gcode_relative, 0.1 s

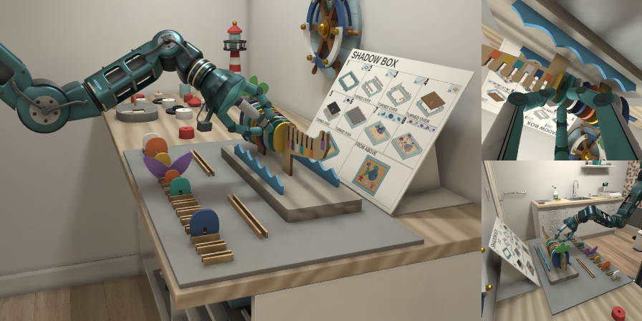R 531 456 141, 50 56 -66, -75 66 -1, 26, tips 0 -19 152, 16 9 152, -23 13 154. Base. Camera 970 -478 406, -44 84 -32, 89 46 0

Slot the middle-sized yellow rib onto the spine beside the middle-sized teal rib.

G91 G1 X-21.6 Y-0.9 Z-1.5 A0.5 B-0.1 C-0.3 S24.4
M100 (middle) 3.5 -2.0 -0.7
M100 (base) -0.1 0.0 0.1
